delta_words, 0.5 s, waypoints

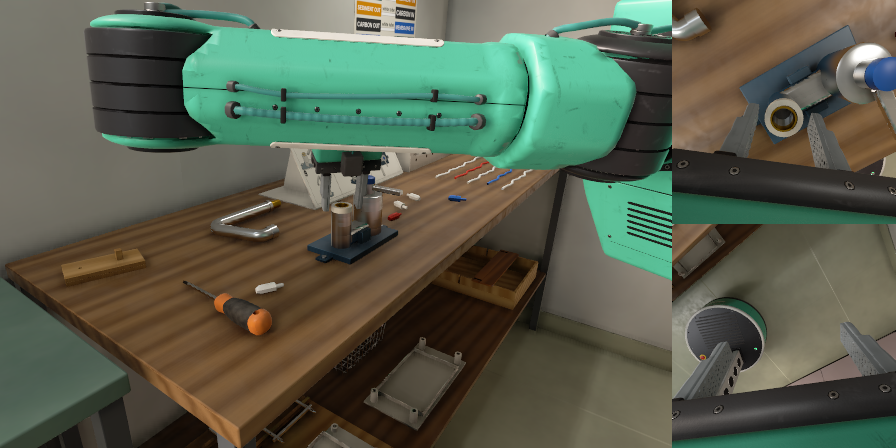R 744 25 1117, 0 100 0, 87 0 49, 110. L 13 254 760, -6 97 24, 97 0 25, 51. Base. Camera 351, 0 36 93, 100 -1 0

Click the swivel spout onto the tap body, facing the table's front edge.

R right 0 L left 9 up 46 away 7 tipnear 3 ccw 5 tipright 1 B500500500
